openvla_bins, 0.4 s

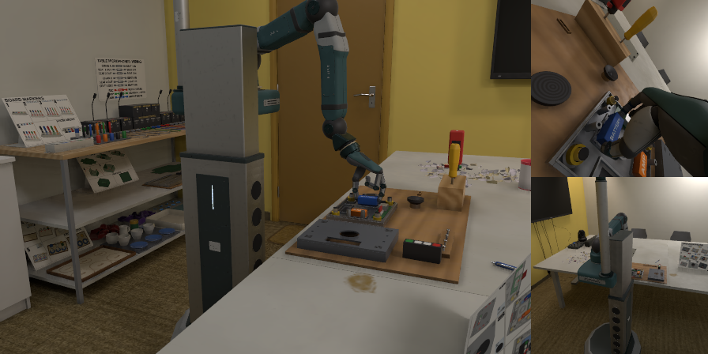R 315 59 1354, -4 100 5, 90 6 -43, 35, tips 15 12 124, 15 79 125, 6 45 63. Base. Camera 416, -1 -97 -22

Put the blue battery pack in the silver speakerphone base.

128 135 129 128 128 128 53 128 128 128 128 128 128 128 128 128 128 128 128
